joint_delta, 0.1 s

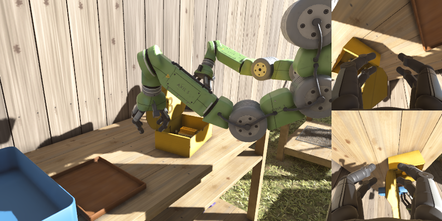R joints 20 4 70 35 160 142 -48, 565 -224 158, 11 54 -84, -97 24 3, 48, tips 19 -32 146, 18 32 147, -18 32 146, -18 -32 146. L joints 16 -13 60 77 83 -149 -79, 515 231 151, 26 -28 -92, 71 70 -2, 49, tips 19 32 146, 18 -32 146, -18 -32 147, -18 32 147. Torso joints 701. Base. Camera 30 887 480, 51 -80 -32, -84 -54 0

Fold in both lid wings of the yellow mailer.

R500574472423485523398499t500500500i500500500m500501500r500500500 L537603476374637445337499t500500500i500500500m500500500r500500500 B500500500
